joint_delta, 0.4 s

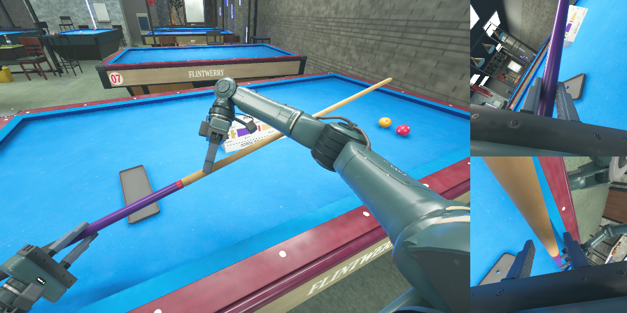R joints 78 28 -67 61 115 -107 -31, 500 -130 232, -47 49 -74, -78 16 60, 46. L joints 1 45 -22 109 -51 15 -155, 495 171 144, 73 -68 -2, -27 -26 -93, 23. Torso joints 373. Base. Head -24 36. Camera 110 -35 556, 74 -33 -59, -41 -91 0

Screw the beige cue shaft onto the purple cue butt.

R499562502646435590453500 L690663272521513437722477 T501 B500500500 E500500
